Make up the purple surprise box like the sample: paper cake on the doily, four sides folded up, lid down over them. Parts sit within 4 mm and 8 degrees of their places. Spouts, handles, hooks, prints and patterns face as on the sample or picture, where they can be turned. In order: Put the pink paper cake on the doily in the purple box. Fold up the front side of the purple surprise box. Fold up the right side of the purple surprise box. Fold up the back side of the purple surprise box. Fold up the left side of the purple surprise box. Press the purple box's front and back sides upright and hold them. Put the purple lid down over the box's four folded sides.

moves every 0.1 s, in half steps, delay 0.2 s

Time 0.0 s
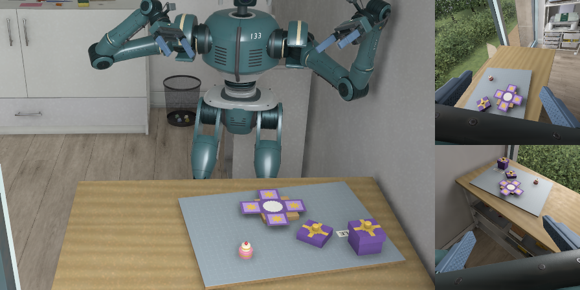C528 R474678741551555435439470427110e395700796 L586650685426541447463540583110e621699733

hold
R495504495502502500500 L493504503498502500500
R488510486504506499495 L484508510496506499500e503512505
R475522468509512497500 L469518520492512499500e514526514
R459534449512520498492 L451528531486516500493e524540526
R447544435519526497500 L435536541482522499500e527548532
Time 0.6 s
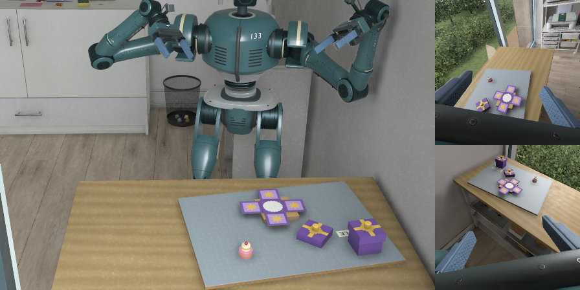C528 R472680738549557434435473428105e395701797 L583652687424540449467543584110e622702735

R442548431521530497496 L426540547478528499500e514552528
R504498503500498500500 L502500498500500500500
R529476533490486502500
hold
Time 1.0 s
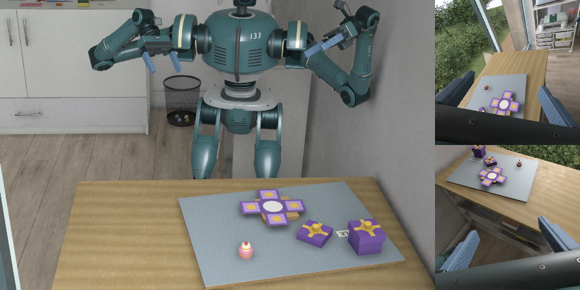C528 R464686729543562434427481434096e395702798 L577656690421537452472548583103e624707738

R500500500
L500500498
R502498500500500500496
R497504495502502500500 L493504505498502502500e507506507
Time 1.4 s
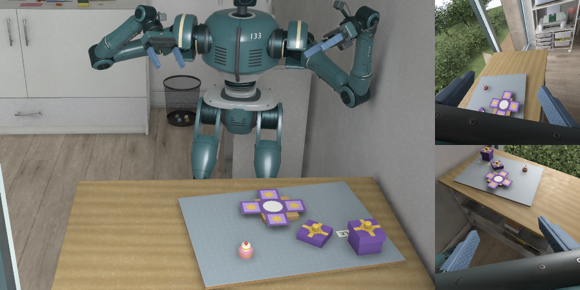C528 R466684732544561434429478433096e395701798 L576656691420537452473549583103e624707737

R488510486504506499500 L480512509494508501495e514512514
R476522468509514497500 L463526515490516500500e506530515
R469532451512520498497 L454538525483522504500
R459542437514526498500 L441546531479528505500
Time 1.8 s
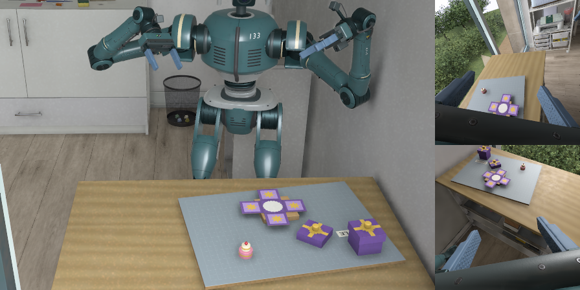C528 R462687728542562434426481436092e395701798 L570658693418535456478552582098e625709739

R444550429516530498496 L425546531477532505496
R436552430519532497500 L416544534475532502500
R440550428519532497497 L422548535477532503500
R444550429518532499500 L424550533477532505500
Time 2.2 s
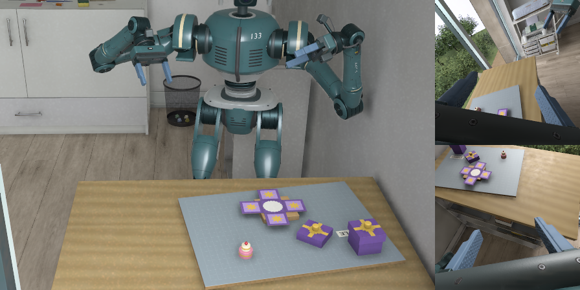C528 R454695716531568434415488448085e396703796 L559666699409527467491563577094e620719741

R442550429518532499496 L422550535477532505496
R440550430519532497500 L422550535477530505500
R442548431519532497497 L424550535477530505500e445548518
R442546431519532497500 L422554535475530504500
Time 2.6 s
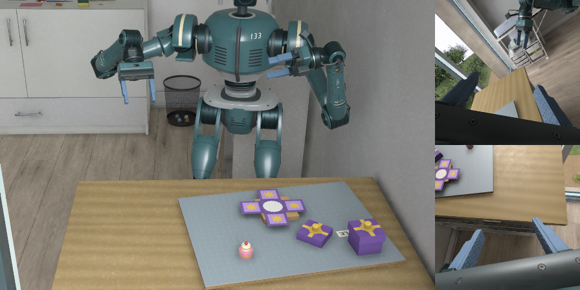C528 R440707699517578439405497470078e400707786 L540678707403519487506577564090e608734744

R442546429518532499496 L422554533475530504496
R442548429518532499500 L424554533475530504500
R442548427518534501497 L426556533475528504500
R442550427514534500500 L428556532475528506500
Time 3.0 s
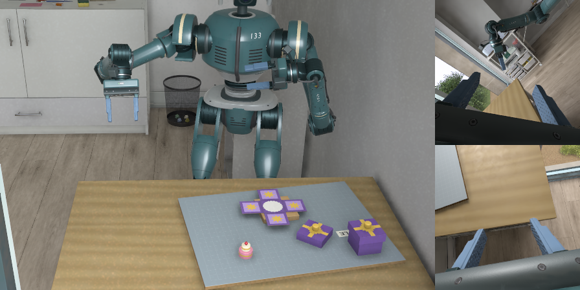C528 R428717684505585448400502493071e406708775 L524689714401515506516587546086e597742748

R444550427510536501497 L431554530473526506495
R448550429504534503500 L435552529473526506500
R453548434499532504500 L439550529471524506500
R463538450500526502500 L445546526469522507500
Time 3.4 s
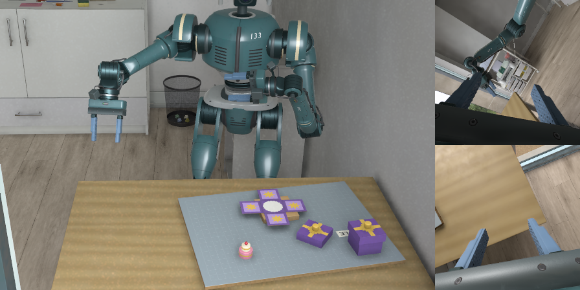C528 R417726671495590456401502515065e412707765 L511699720403513520518594528081e590746752

R477524466498518502500 L452544523468520509496
R489510482498510502500 L463538519468520509500
R495502493 L471534516466516509500
L478526511470512510500e481506507
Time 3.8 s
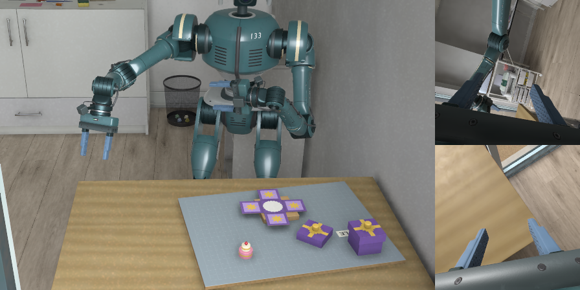C528 R410734661486589457405500531065e420705757 L500708725406513533515599504077e584749754

R500500500 L487520508476510509500
L493510503485506506500
hold
hold
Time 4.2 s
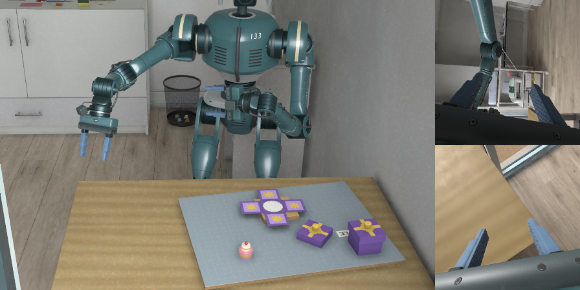C528 R410734661486589457405500532065e420705757 L496713727409514539508598483077e580750756

L500500500
hold
B502500504
B506499514
B512497528
B518496541
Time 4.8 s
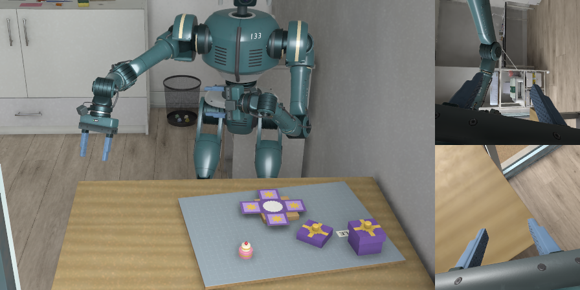C528 R412733658486589457405500530065e421705754 L497713726408514537507598482077e580750756

B523495553
B527495562
B530495570
B532495575
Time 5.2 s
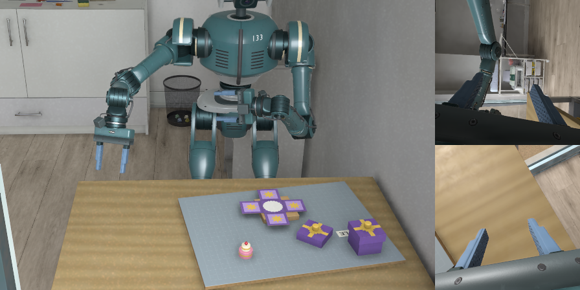C528 R434734634493589455401500516065e429705731 L508713714404514523510598483077e586750755

B533495578
B534494578
B533494575
B530495571
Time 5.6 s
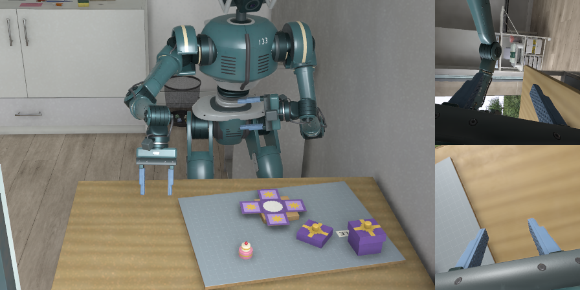C528 R474734604503589455400500494065e448705697 L529713699401514501514598486077e596750756

B527496563
B523496554
B518496543
B513497531
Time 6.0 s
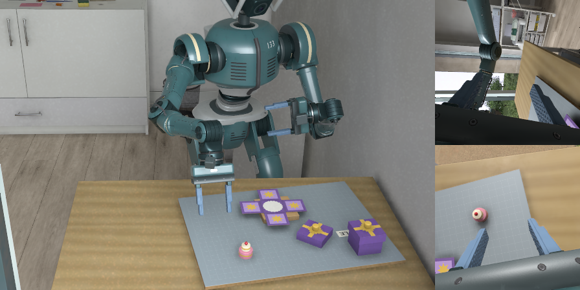C528 R509734588511589456403500477065e465705677 L547713690402514484516598488077e602750758

B507498517
hold
hold
hold
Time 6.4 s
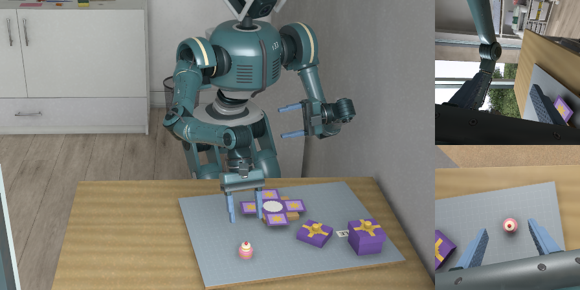C528 R526734583514589457405500469065e477705666 L555713687404514477517598490077e606750760

hold
hold
hold
R500514500 L498504500492502499500
R502530498500500500489 L498510502483504495495
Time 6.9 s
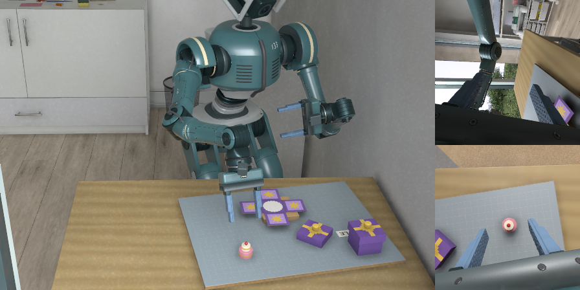C528 R525734583514589457405500469065e477705666 L555713687404514477517598490077e605750760

R503552496 L496514501475508494500
R505564497 L496514501469508491500
R504560499 L498512502471508494500
R504540499 L500508502477506494500
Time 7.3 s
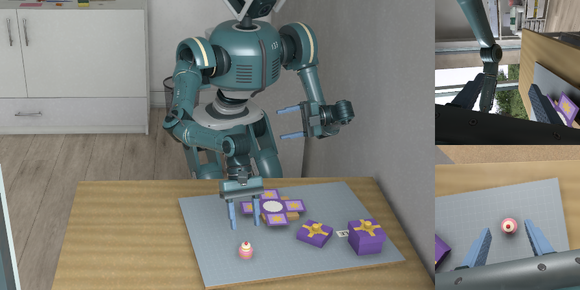C528 R526743582514589457405500469054e477708667 L554716688403514479520594472072e605750760

R502520498 L500504500
L500502500496500499500
L500500500
hold
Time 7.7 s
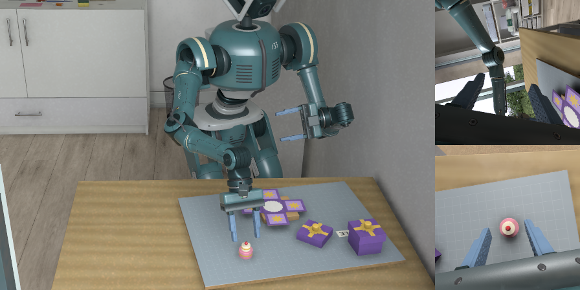C528 R527749582514589457405500469054e478710668 L554717688403514480521590462072e605750761

R500500500500502500497 L500500500498500500500
R500508500500502500496 L500502500492502499500
R500518500500500500500 L500504500486504498497
R500526498500500500497 L500506500479506495500
